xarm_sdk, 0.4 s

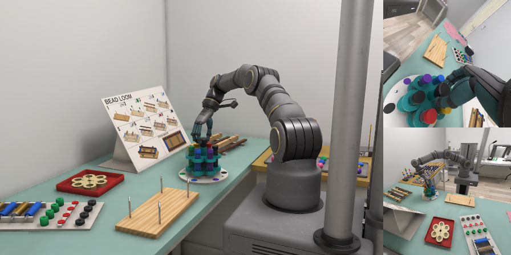R 443 -308 141, 0 -1 -100, 32 95 0, 33, tips 13 16 105, 17 62 105, 4 61 105. Base. Camera -102 894 501, 43 -87 -23, -90 -44 -1
arm.set_servo_cartesian([442.5, -307.7, 140.9, -179.7, 0.2, 161.1])
arm.set_gripper_position(345)
arm.move_thumb(12.5, 16.0, 104.8)
arm.move_index(17.3, 61.6, 105.4)
arm.move_middle(3.7, 61.0, 105.5)
base.move(0.0, 0.0, 0.0)

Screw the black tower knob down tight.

arm.set_servo_cartesian([443.2, -307.0, 140.7, -180.2, 0.1, 114.8])
arm.set_gripper_position(157)
arm.move_thumb(14.1, 34.9, 99.7)
arm.move_index(17.4, 50.1, 102.3)
arm.move_middle(3.7, 55.0, 103.4)
base.move(0.1, 0.0, 0.0)
